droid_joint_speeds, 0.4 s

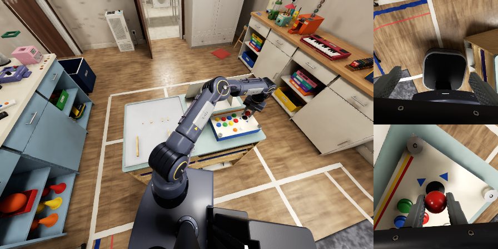R joints 123 57 -39 44 49 77 -30, -359 -634 104, 0 0 -100, -85 53 0, 33. L joints -23 17 2 87 -19 86 28, 424 131 377, 0 0 -100, 0 -100 0, 110. Torso joints 475. Base. Head -83 57. Camera -21 -71 756, 7 -55 -83, -99 -12 0

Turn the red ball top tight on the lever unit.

[-0.08, 0.05, -0.26, 0.01, 0.22, 0.07, 1.90, 0.79, 0.00, 0.00, 0.00, 0.00, 0.00, 0.00, 0.00, 0.00, 0.000, 0.000, 0.000, 0.000, 0.00, 0.00]
